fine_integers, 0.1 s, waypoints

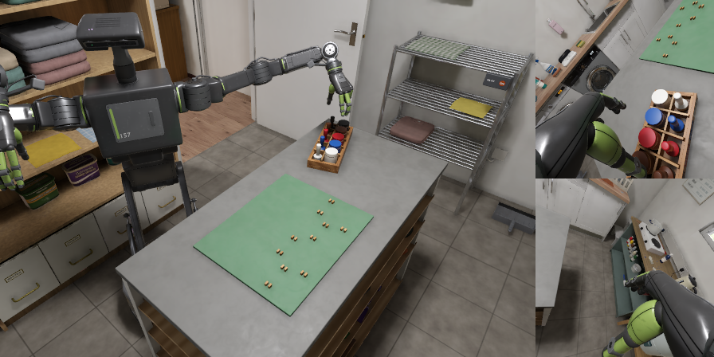R 410 -270 381, 0 0 -100, 100 0 0, 96, tips 15 -12 123, 21 106 124, 4 106 125, -13 107 122, -28 104 102. L 82 779 205, 1 0 -100, -99 -13 -1, 96, tips 15 9 124, 24 -103 125, 7 -102 125, -10 -40 66, -22 -39 60. Base. Camera 1272 53 908, -74 26 -62, 34 94 0
40951,-26982,38136,-22208,-22214,22,9600,1494,-1202,12307,2112,10563,12425,395,10632,12533,-1255,10667,12163,-2815,10435,10223,8216,77890,20452,-23595,20665,-103,9592,1490,857,12413,2367,-10257,12539,652,-10213,12541,-1006,-4045,6589,-2164,-3881,5956,0,0,0

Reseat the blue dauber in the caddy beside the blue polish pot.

40968,-27067,38116,-22200,-22201,16,9600,1492,-1200,12307,2112,10562,12425,393,10631,12533,-1256,10666,12164,-2815,10434,10224,7786,78914,20827,-23966,20286,5,9551,1496,865,12424,2353,-10183,12544,648,-10233,12540,-1007,-4046,6609,-2103,-3880,5908,0,-7,-1
